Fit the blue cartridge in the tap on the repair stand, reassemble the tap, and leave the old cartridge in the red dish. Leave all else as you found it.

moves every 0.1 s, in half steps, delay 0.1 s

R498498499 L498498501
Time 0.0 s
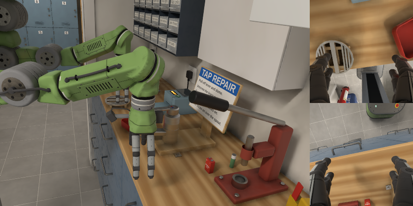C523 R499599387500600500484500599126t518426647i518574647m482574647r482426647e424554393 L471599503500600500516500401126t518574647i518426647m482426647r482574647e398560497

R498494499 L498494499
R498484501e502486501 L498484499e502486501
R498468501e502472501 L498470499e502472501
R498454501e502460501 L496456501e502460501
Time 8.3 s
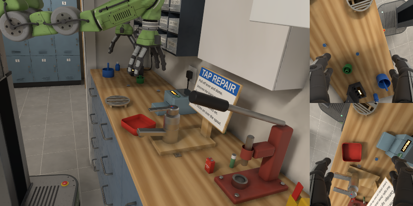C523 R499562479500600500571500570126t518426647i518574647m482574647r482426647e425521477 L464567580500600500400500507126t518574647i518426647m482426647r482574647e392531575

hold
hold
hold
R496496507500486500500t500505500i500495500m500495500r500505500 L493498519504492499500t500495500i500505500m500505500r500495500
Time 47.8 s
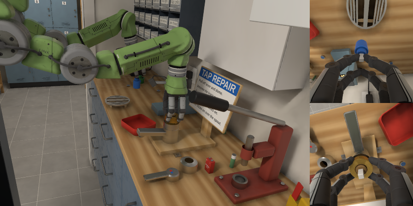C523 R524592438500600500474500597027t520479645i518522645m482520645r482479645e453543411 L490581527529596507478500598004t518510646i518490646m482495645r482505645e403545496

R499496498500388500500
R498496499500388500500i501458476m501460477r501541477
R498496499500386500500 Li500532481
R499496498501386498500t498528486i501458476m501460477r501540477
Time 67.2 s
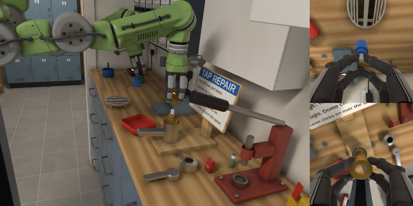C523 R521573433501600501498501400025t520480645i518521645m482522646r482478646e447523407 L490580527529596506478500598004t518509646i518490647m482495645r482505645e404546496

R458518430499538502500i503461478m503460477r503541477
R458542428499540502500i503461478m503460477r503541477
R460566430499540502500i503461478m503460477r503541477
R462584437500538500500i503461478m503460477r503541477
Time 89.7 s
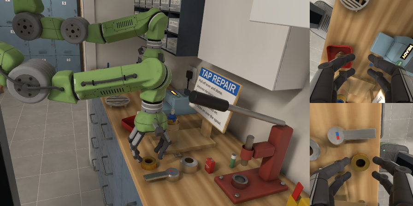C523 R505609404500600500405500469048t518468647i518532646m482532647r482468646e428552395 L505580490500600500574500567027t518521647i518479647m482478647r482522647e428531490

hold
R498516501
R499534502499500498500
R499538502
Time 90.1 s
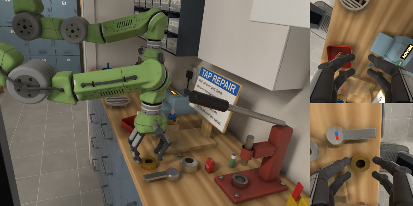C523 R505613405500600500405500469048t518468647i518532646m482532647r482468646e428553395 L504580490500600500574500567027t518521647i518479647m482478647r482522647e428531490

R498528501
R498516499
hold
hold
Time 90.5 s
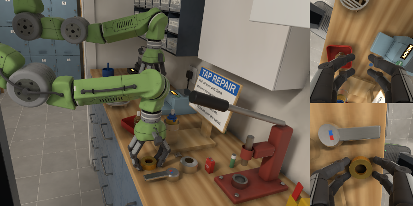C523 R505617405501600500405500469048t518468647i518532646m482532647r482468646e428555395 L505580490500600500574500567027t518521647i518479647m482478647r482522647e428531490

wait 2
Rt500503500i500498500m500497500r500503500
Rt500509500i500492500m500492500r500508500
Rt500502500i500499500m500498500r500501500
Rt500512497i500483496m500483496r500517496
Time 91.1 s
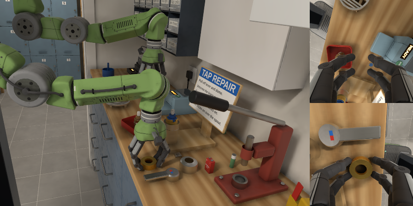C523 R505617405501600500405501469038t518474647i518528646m482527647r482473647e428555395 L505580490500600500574500567027t518521647i518479647m482478647r482522647e428531490

Rt500503500i500498500m500498500r500502500
Rt500501501i500501501m500501501r500499501
Rt500515495i500478493m500478492r500523492
Rt500531485i500457477m500456476r500544477
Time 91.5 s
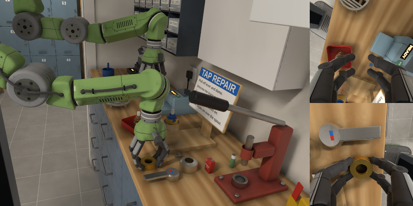C523 R505617405501600500405501469034t518476647i518526646m482525647r482475647e428555395 L505580490500600500574500567027t518521647i518479647m482478647r482522647e428531490

R498496501500498500500t500539476i500447463m500447462r500552463
R498484501500486500500t499535480i500451468m500452468r500548468
R498470501500472500500t498532483i500455473m500456472r500545472
R499448504500464500500t497530484i500456474m500457473r500543474
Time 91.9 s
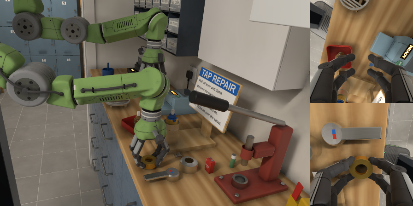C523 R505614405501600500408501460027t521480645i518522645m482520645r482479645e428554395 L505580490500600500574500567027t518521647i518479647m482478647r482522647e428531490

R502428509500462500500t497529485i500457475m500458474r500542475
R509412519500462500500i500458476m500459475r500541476
R514404531499462502500
R521400541499464502500t498528486m501459476
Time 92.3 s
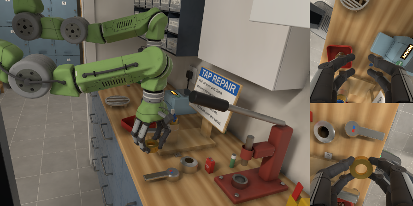C523 R506600407501600500421501439027t520480645i518522645m482520645r482479645e429549396 L504580489500600500574500567027t518521647i518479647m482478647r482522647e428531490

R526404549500464500500i501459477r501540477
R530412554500462500500
R532418561500462500500
R532434563500464500500i501459477m501460476r501540477
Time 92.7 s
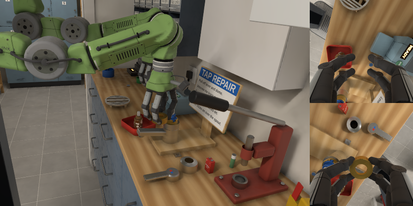C523 R513579420501600500442500418027t520480645i518522645m482520645r482479645e440535402 L505580490500600500574500567027t518521647i518479647m482478647r482522647e428531490

R532452561500464500500
R534476564502464501500
R534492562502462501500
R526512549500462500500t497528486i501459477m501460477r501540477
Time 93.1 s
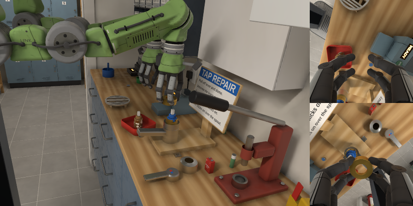C523 R521573433500600500466500406027t520480645i518522645m482520645r482479645e450527408 L505580490500600500574500567027t518521647i518479647m482478647r482522647e428531490

R515526534501464498500i501459477m501460477r501540477
R506544516501464498500i501459477m501460476r501540477
R501550504502464499500i501459477m501460476r501540477
R498544499502462499500i502459477m502460476r502540477
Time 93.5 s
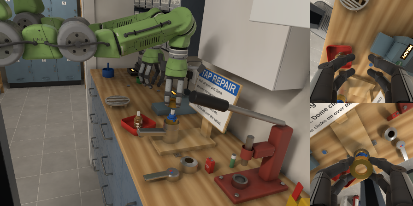C523 R523581438500600500492500400027t520479645i518522645m482520645r482479645e452529411 L505580490500600500574500567027t518521647i518479647m482478647r482522647e428531490

R498530499501466498500i502459477m502460476r502540477
R498514499501478498500i502459477m502460476r502540477
Ri502459477m502460476r502540477
Ri502459477m502460476r502540477
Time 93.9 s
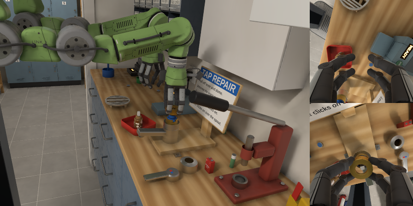C523 R523585438500600500509500400027t520479645i518522645m482520645r482479645e451531410 L505580490500600500574500567027t518521647i518479647m482478647r482522647e428531490

Ri502459477m502460476r502540477
Ri502459477m502460476r502540477
Ri502459477m502460476r502540477
R497498497i502459477m502460476r502540477
Ri502459477m502460476r502540477
R497498497i502459477m502460476r502540477
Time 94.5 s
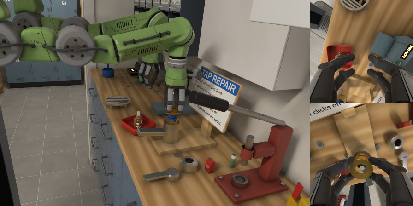C523 R523585438500600500509500400027t520479645i518522645m482520645r482479645e451531410 L505580490500600500574500567027t518521647i518479647m482478647r482522647e428531490

Ri502459477m502460476r502540477
Ri502459477m502460476r502540477
Ri503459477m502460476r503540477
Ri503459477m503460476r503540477
R498500499i503459477m503460476r503540477
R498504499i503459476m503460476r503540476
R498508499i503459476m503460476r503540476
R496510499i503458476m503460476r503540476
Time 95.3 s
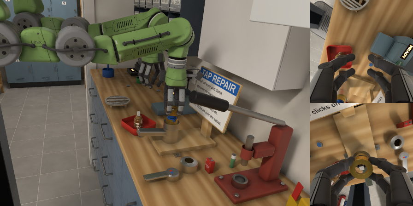C523 R523585437500600500509500400027t520479645i518522645m482520645r482479645e451532410 L505580490500600500574500567027t518521647i518479647m482478647r482522647e428531490

R496508499i503458476m503459476r503541476
R498508499i503458476m503459476r503541476
R498508499i503458476m503459476r503541476
R498510499i503458476m503459476r503540476
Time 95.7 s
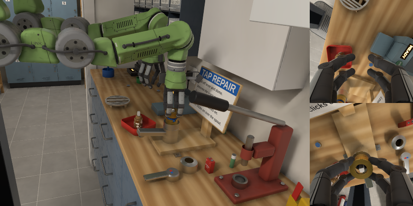C523 R523588438500600500509500400027t520479645i518522645m482520645r482479645e451533410 L505580490500600500574500567027t518521647i518479647m482478647r482522647e428531490

R496510499t497528486i503458476m503460476r503540476
R498510499i503459476m503460476r503540476
R498510499i503458476m503460476r503540476
R498508499i503458476m503459476r503540476
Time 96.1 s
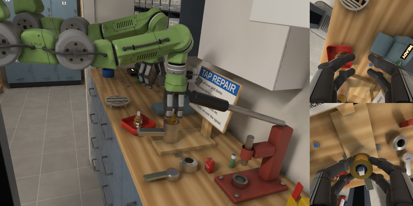C523 R523590437500600500509500400027t520479645i518522645m482520645r482479645e451534410 L505580490500600500574500567027t518521647i518479647m482478647r482522647e428531490

R496508499i503458476m503459476r503541476
R496506499i504458476m504459476r504541477
Ri504458476m504459476r504541477
R498496499i504458476m504459476r504541477
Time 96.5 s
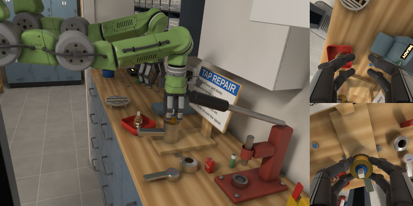C523 R523591437501600501509500400027t520479645i518522645m482520645r482479645e451534410 L504580490500600500574500567027t518521647i518479647m482478647r482522647e428531490

Ri504458476m504459476r504541477
Ri504458476m504459476r504541477
Ri504458476m504459475r504541476
Ri504458476m504459476r504541476
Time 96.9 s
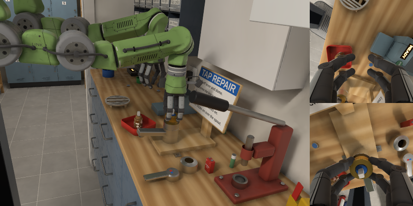C523 R524591437500600500509500400027t520479645i518522645m482520645r482479645e451534410 L505580490500600500574500567027t518521647i518479647m482478647r482522647e428531490

Ri504458476m504459476r504541476
R496494501500512500500i504458476m504459476r504541477
R496494501500552500500i504458476m504459476r504541477
R496494501500590500500i504458476m504459476r504540476
R496494501500606500500i504458476m504459476r504540476
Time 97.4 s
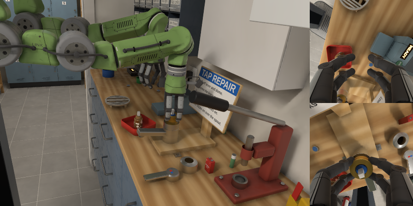C523 R524591437500600500494500400027t520479645i518522645m482520645r482479645e451535410 L505581490500600500574500567027t518521647i518479647m482478647r482522647e428531490

R496494501500608500500i504458476m504459476r504540476
R498496499498610499500i504458476m504459476r504541476
R498496499498610499500i504458475m504459475r504541475
R498496499501610498500i504458475m504459475r504541476
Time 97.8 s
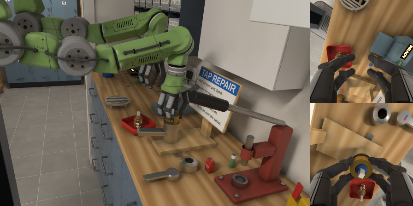C523 R524591438500600500420500441027t520479645i518522645m482520645r482479645e451539410 L505580490500600500574500567027t518521647i518479647m482478647r482522647e428531490

R498496499501610498500i504458475m504459475r505541476
R498496499500608500500i505458475m505459475r505541476
R498496499500610500500i505458475m505459475r505541475
R496496499500610500500i505457475m505459475r505541476
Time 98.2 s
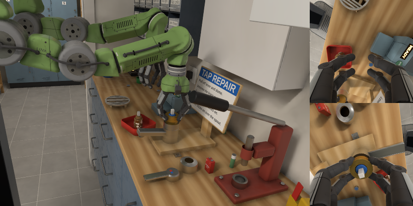C523 R524591438500600500401500515027t520479645i518522645m482520645r482479645e452542411 L505580490500600500574500567027t518521647i518479647m482478647r482522647e428531490

R497496497500610500500i505457475m505459475r505541476
R497496497500608500500i505458475m505459475r505542475
R497496497500608500500i505457475m505459475r505541476
R496496499500610500500t497529486i505458475m505459475r505541476
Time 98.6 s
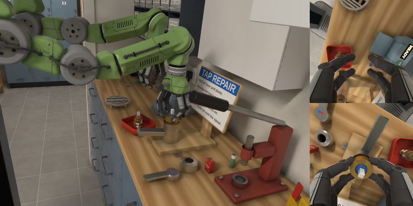C523 R524591438500600500441500580027t520479645i518522645m482520645r482479645e452545411 L505581490500600500574500567027t518521647i518479647m482478647r482522647e428531490

R496496499500610500500i505458475m505459475r505541476
R494496498500608500500i505458475m505459475r505541476
R494496498500610500500i505458475m505459475r505541476
R494496498500610500500i505458475m505459475r505541476
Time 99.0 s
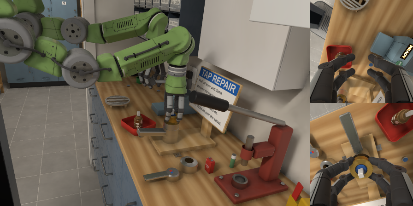C523 R524591437500600500515500599027t520479645i518522645m482520645r482479645e453547411 L505581490500600500574500567027t518521647i518479647m482478647r482522647e428531490

R494496498500610500500t497528486i505458475m505459475r505541476
R494496498501610498500i505458475m505459475r505541476
R494496498501608498500i505458475m505459475r505541476
R494496498502608501500i505458475m505459475r505541476
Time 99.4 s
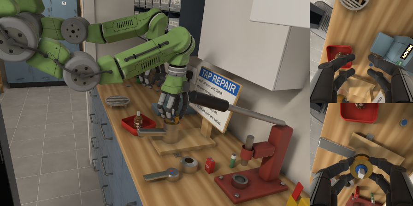C523 R524592437500600500575500566027t519479645i518522645m482521645r482479645e453549411 L505581490500600500574500567027t518521647i518479647m482478647r482522647e428531490

R494496498502596501500i505458475m505459475r505541476
R494496498500558500500i505458475m505459475r505541476
Ri505458475m505459475r506541476
Ri505458475m506459475r506541476
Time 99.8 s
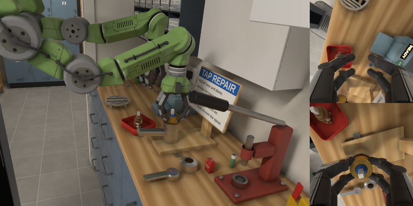C523 R524592437500600500600500509027t519479645i518522645m482521645r482479645e454550411 L505581490500600500574500567027t518521647i518479647m482478647r482522647e428531490

Ri506458475m506459475r506541476
R496496499500500500500i506458475m506459475r506541476 L496492499
Ri506458475m506459475r506541476
Ri506458475m506459475r506541476
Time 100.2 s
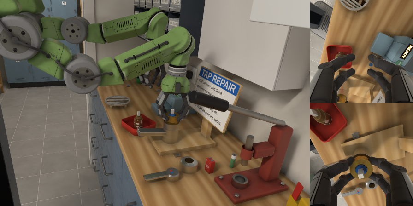C523 R524592437500600500600500507027t519479645i518522645m482520645r482479645e454550411 L505580490500600500574500567027t518521647i518479647m482478647r482522647e428531490

Ri506458475m506459475r506541476
Rt498522491i503466484m503467484r503533484
Rt499508497i502487496m502488496r502512496
Rt500499500i500500501m500501500r500499500
Rt500499500i500501500m500501500
R496498499t500498500i500501500m500501500r500499500
Rt500498500i500501500m500501500r500499500
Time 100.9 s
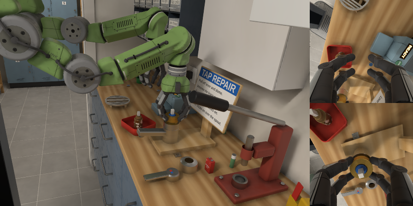C523 R524591437500600500600500507033t520477646i518525646m482523646r482477646e454550411 L505580490500600500574500567027t518521647i518479647m482478647r482522647e428530490

Rt499495500i500504500m500506500r500494500
Rt499493500i500506500m500508500r500492500
Rt499494501i500507500m500508500r500493501
Ri500503500m500504500
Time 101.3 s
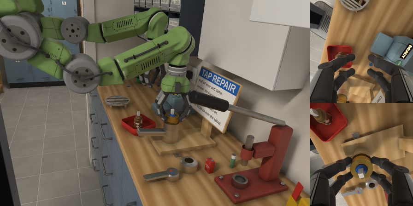C523 R524591437500600500600500507042t519472646i518529646m482528646r482472646e454550411 L505580490500600500574500567027t518521647i518479647m482478647r482522647e428530490

R496496499500492500500i500500501m500501500r500499500
R496496499500454500500i500499500
R496496499500414500500i500499500
R498498501500394500500
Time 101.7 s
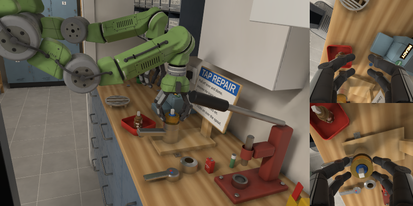C523 R523591437500600500598500520048t519468647i518532647m482532646r482469646e454550411 L505580490500600500574500567027t518521647i518479647m482478647r482522647e428530490

R498496501500390500500
R498496499500390500500
R498496499500388500500
R498498499500388500500
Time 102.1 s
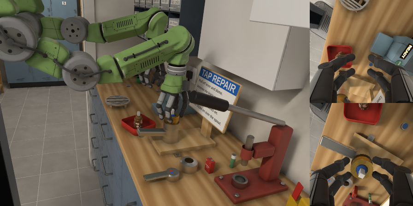C523 R523591437500600500556500583047t519468647i518532646m482532646r482469646e453548411 L505580490500600500574500567027t518521647i518479647m482478647r482522647e428530490

R496498499500388500500
R498498499500388500500
R498498499500390500500
R498498499500390500500
